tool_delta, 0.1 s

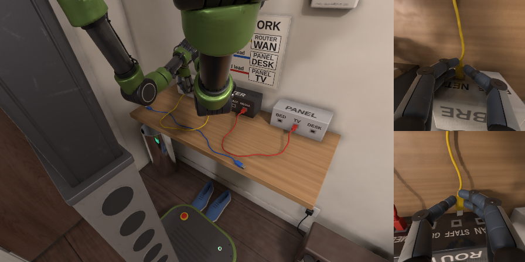R 33 548 803, -9 99 5, -83 -11 55, 6, tips 0 -13 143, 12 6 145, -12 14 146. L -107 549 972, 6 99 -12, -75 13 65, 8, tips 0 15 144, 12 -8 146, -12 -13 146. Base. Camera 1419, -6 65 75, 100 9 0

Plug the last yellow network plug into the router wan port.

R499500501500500500494t500510496i500494497m500490496 L502500500500499496492t500489496i500510496m500510496 B500500500
